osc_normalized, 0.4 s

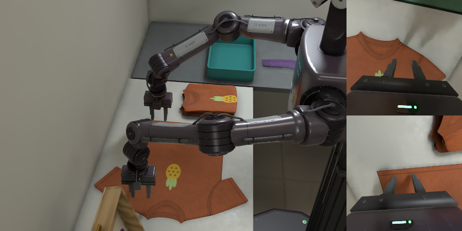R 625 -194 43, 0 0 -100, -100 -3 0, 43. L 607 230 66, 0 0 -100, 99 11 0, 42. Base. Camera 328 1131 1245, 13 -74 -66, -99 -17 -1

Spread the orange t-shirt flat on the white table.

[0.014, 0.003, -0.049, 0.002, 0.003, -0.012, 0.27, 0.068, 0.076, -0.184, 0.005, -0.003, -0.116, 0.23, 0.000, 0.000, 0.000]
